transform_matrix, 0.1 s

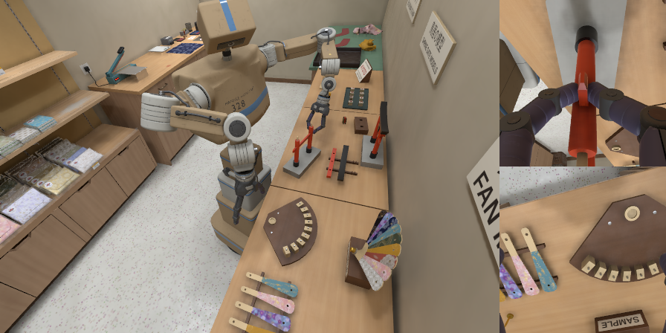R 399 -390 250, 0 0 -100, 0 100 0, 126, tips 0 -74 146, 0 74 147. L 339 209 159, -7 -36 -93, 100 -5 -5, 1, tips 0 10 145, 0 -8 146. Base. Camera 733 -722 885, -49 52 -70, 79 61 -10
right matrix: -1.000 0.000 -0.002 0.399 0.000 1.000 0.001 -0.390 0.002 0.001 -1.000 0.250; gripper: 0.126; thumb: 0.000 -0.074 0.146; index: 0.000 0.074 0.147
left matrix: 0.032 0.997 -0.070 0.339 0.932 -0.055 -0.359 0.209 -0.362 -0.053 -0.931 0.159; gripper: 0.001; thumb: 0.000 0.010 0.145; index: 0.000 -0.008 0.146
base: 0.000 0.000 0.000

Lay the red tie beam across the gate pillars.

right matrix: -1.000 0.000 -0.002 0.399 0.000 1.000 0.000 -0.390 0.002 0.000 -1.000 0.250
left matrix: 0.032 0.997 -0.069 0.339 0.931 -0.055 -0.360 0.209 -0.363 -0.053 -0.930 0.159; gripper: 0.004; thumb: 0.000 0.013 0.145; index: 0.000 -0.011 0.146
